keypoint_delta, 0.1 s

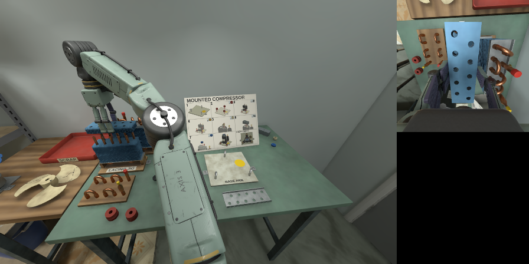R -355 262 471, -1 100 0, -6 0 100, 55. Base. Head 17 33. Camera 492, 0 54 84, 100 0 0

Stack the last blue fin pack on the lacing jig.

R491512501503500506497500494 B500500500 E499500
